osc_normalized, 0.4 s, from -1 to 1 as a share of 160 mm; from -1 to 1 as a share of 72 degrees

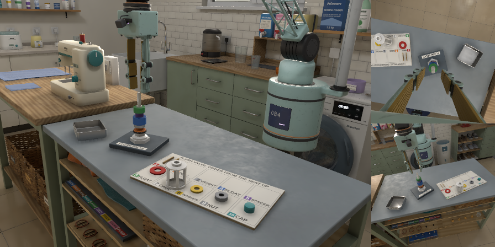R 925 -82 234, 0 0 -100, 6 -100 0, 58. Camera 1529 843 477, -63 -70 -33, -75 66 3

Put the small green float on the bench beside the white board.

[0.004, 0.001, -0.319, 0.000, 0.000, 0.000, 0.35]
